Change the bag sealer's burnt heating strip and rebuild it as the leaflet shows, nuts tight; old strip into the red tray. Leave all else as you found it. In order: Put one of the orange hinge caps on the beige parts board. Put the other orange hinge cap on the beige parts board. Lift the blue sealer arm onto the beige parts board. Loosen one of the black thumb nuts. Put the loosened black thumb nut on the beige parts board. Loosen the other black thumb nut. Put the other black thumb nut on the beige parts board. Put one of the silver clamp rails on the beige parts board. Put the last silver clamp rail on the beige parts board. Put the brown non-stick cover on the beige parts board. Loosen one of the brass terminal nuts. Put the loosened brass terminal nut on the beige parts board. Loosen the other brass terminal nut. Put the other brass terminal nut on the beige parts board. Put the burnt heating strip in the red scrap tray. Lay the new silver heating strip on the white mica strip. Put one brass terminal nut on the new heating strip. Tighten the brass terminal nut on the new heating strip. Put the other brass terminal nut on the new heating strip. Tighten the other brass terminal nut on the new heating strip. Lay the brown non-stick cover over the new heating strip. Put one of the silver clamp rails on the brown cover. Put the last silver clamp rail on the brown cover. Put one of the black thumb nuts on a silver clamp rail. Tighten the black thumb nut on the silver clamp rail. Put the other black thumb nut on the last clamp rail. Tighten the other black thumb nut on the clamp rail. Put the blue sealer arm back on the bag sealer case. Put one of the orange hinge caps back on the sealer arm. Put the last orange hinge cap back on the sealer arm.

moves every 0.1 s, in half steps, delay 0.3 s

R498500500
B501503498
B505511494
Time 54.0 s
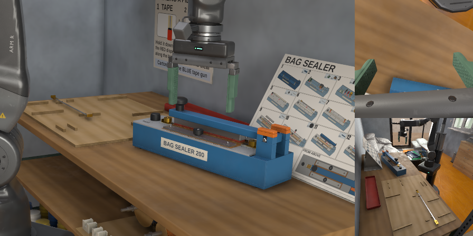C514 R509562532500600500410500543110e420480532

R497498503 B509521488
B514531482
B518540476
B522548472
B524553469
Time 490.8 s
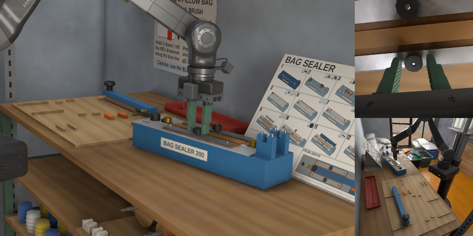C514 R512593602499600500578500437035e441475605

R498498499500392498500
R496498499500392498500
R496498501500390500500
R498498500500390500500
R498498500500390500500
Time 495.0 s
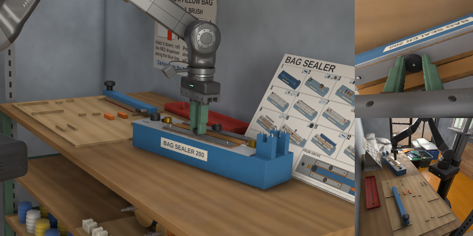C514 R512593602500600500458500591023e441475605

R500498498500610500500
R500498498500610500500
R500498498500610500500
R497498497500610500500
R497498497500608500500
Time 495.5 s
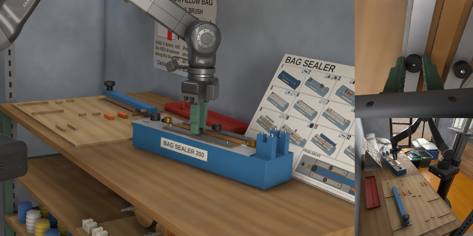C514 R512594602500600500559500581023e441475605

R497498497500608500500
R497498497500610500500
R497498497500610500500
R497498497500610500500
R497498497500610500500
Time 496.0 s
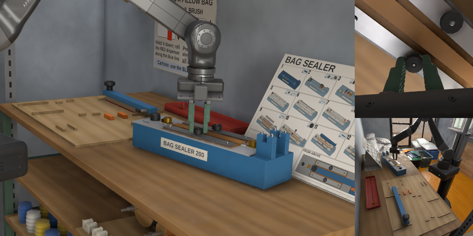C514 R512594603500600500599500489023e441475605

R495498497500602502512
R495498497500562502500
R495498497500522500500
hold
hold
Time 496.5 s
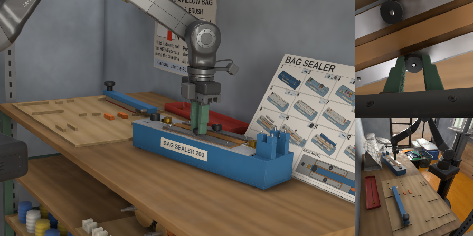C514 R512594602500600500550500414023e441475605

hold
R498498500500490500500
R498498500500452500500
R498498500500412500500
R496498501500394500500
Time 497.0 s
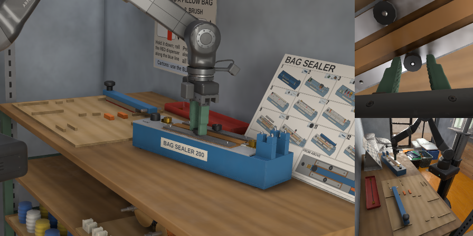C514 R512594602500600500543500409035e441475605

R496498501500390500500
R498498499500390500500
R498498499500390500500
R498498499500390500500
R498498500500392500500
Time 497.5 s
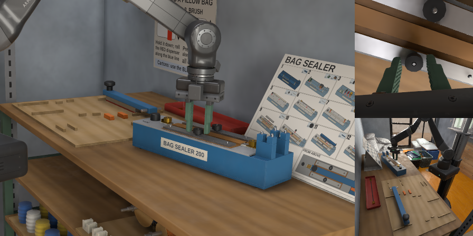C514 R512593602500600500597500475035e441475605

R498498500500392500500
R496498501500390500500
R496498501500390500500
R498498499500390500500
R498498499500390500500
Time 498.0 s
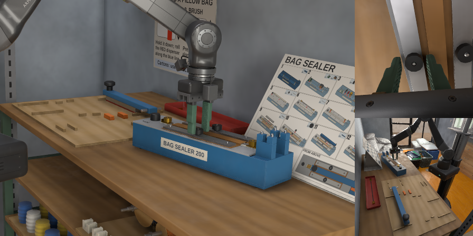C514 R512594602500600500569501572035e441475605

R498498500502392500500
R498498500502392500500
R498498499500390498500
R496498499500390498500
R496498501500390500500
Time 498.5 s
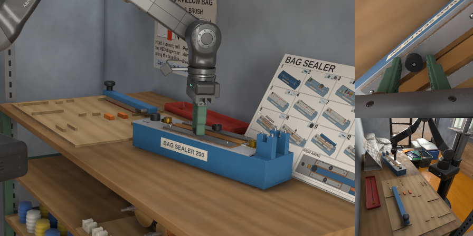C514 R512593602500600500472499596035e441475605

R498498500500390500500
R498498500500392498500
R498498499500392498500
R498498499500390500500
R498500500500390500500
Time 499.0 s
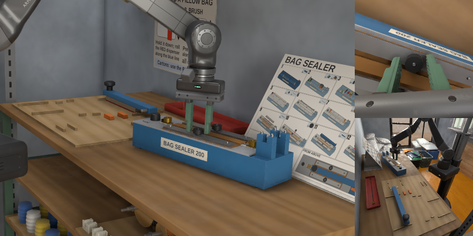C514 R512594602500600500402500522035e441475605

R496498501500390498500
R496498501500390498500
R498498499500398500465
R498498499500438500500
R498498500500480500500
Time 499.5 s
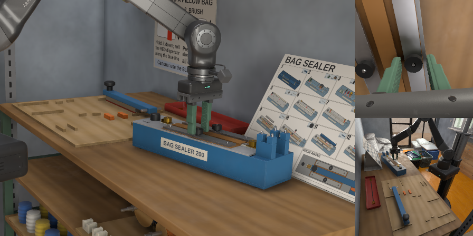C514 R512594602500600500433500426035e441475605

hold
hold
hold
hold
hold
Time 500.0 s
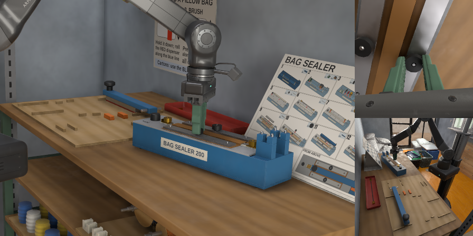C514 R512594602500600500466500406023e441475605

hold
hold
R495498497
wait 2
R495498497500546500500
R495498497500594500500
R495498497500610500500
R495498497500610500500
R495498497500610500500
R495498497500612500500
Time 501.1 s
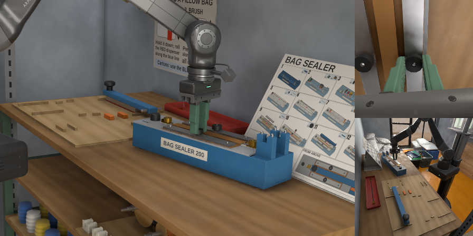C514 R512594602500600500428500431023e441475605

R495498497500612500500
R495498497500612500500
R495498497500610502500
R495498497500610502500
R495498497500612502500
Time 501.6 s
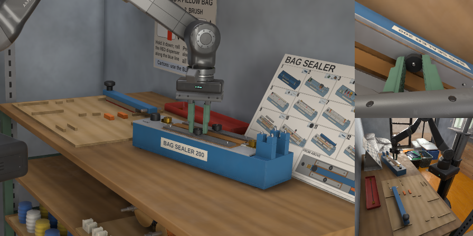C514 R512594602501600500404501529023e441475605

R495498497500612502500
R495498497500610502500
R495498497500610500500
R495498497500612500500
R495498497502612500500
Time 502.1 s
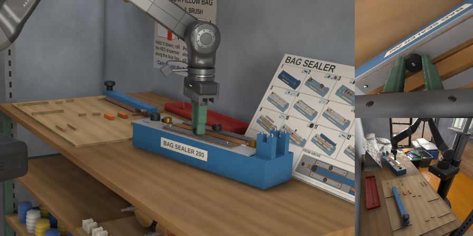C514 R512594602500600500478500597023e441475605

R495498497502612500500
R497498497500612500500
R495498497500610500500
R495498497500610500500
R495498497500612500500
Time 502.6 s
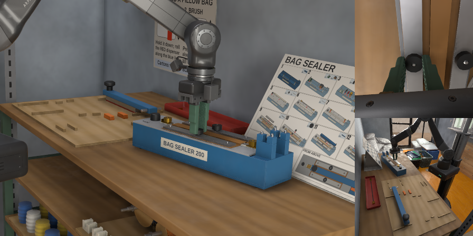C514 R512594602500600500567500575023e441475605

R495498497500612500500
R495498497500610500500
R495498497500610500500
R495498497500612500500
R495498497500604500512
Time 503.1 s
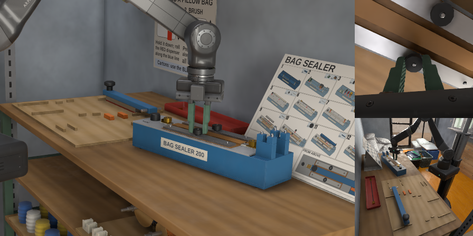C514 R512594602500600500595500469023e441475605

R495498497502564500500
R495498497502522500500
hold
R498498499500494500500
R498498500500454500500
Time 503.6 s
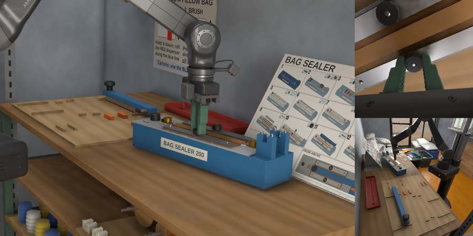C514 R512594602500600500543500410029e441475605

R498498500500412500500
R498498500500394500500
R498498500500390500500
R496498501500390500500
R496498499500390500500
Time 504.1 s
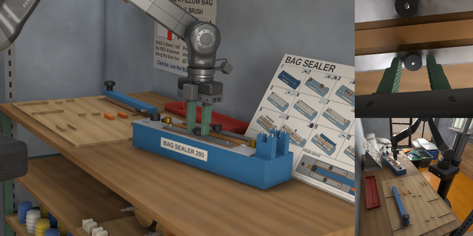C514 R512594602500600500578500437035e441475605

R498498499500390500500
R498498499500392500500
R498498500500392500500
R498498500500390498500
R496498501500390500500
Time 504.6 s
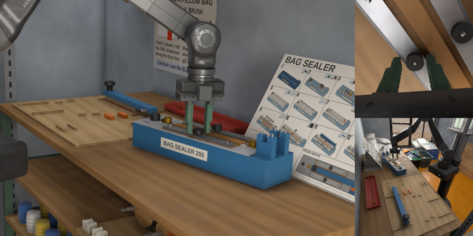C514 R512594602500600500593500537035e441475605

R496498501500390500500
R498500500500390500500
R498498499500392500500
R498498499500392500500
R498498499500390500500
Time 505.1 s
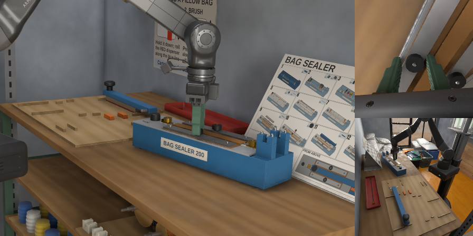C514 R512594602500600500513500599035e441475605

R498498500500390500500
R498498500500390500500
R496498501500390500500
R496498499500392498500
R498498499500392498500
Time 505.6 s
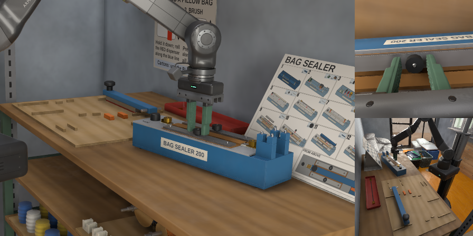C514 R512594602500600500420500560035e441475605

R498498500500390500500
R498498500500390500500
R498498500500390500500
R496498499500390500500
R496498499500398500465
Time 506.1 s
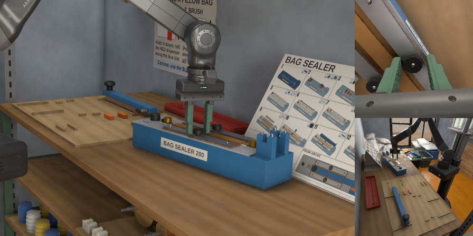C514 R512594602500600500408500460035e441475605

R498498500500438500500
R498498500
R498498500502498500500
hold
hold
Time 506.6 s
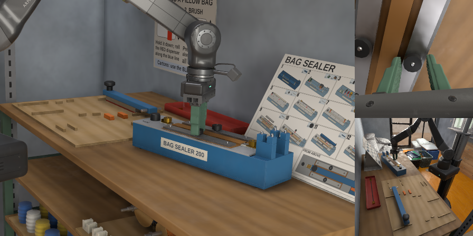C514 R512594602500600500466499406035e441475605

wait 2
R495498497500542500500
R495498497500584500500
R495498497500596500500
R495498497500598500500
R495498497500600500500
